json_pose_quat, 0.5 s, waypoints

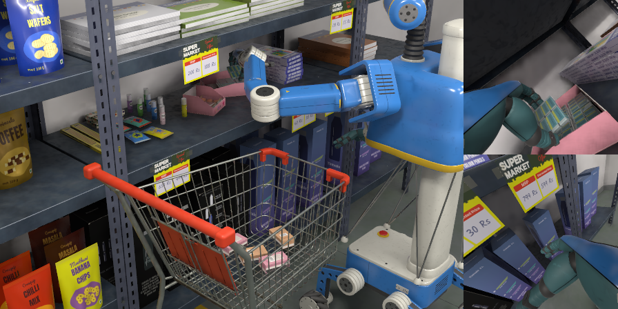R 376 -64 654, 56 66 -50, 59 -74 -31, 96, tips 15 -12 123, 21 106 124, 4 106 125. L 716 175 951, 50 -20 -84, -78 32 -54, 61, tips 15 -6 125, 21 -83 126, 4 -82 125. Base. Camera -962 1872 1728, 64 -63 -43, -71 -71 -1
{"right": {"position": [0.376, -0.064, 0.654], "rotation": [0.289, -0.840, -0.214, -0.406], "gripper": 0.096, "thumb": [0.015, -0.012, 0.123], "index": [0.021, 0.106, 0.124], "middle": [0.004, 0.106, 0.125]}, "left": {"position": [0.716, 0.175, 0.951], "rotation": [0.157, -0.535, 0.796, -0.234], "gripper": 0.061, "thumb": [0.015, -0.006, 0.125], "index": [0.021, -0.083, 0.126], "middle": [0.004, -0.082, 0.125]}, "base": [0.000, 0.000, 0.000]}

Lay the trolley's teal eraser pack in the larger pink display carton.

{"right": {"position": [0.375, -0.064, 0.654]}, "left": {"position": [0.781, 0.152, 0.923], "rotation": [0.103, -0.542, 0.821, -0.146], "gripper": 0.047, "thumb": [0.016, -0.022, 0.124], "index": [0.021, -0.073, 0.125], "middle": [0.004, -0.077, 0.124]}, "base": [0.001, 0.000, 0.000]}
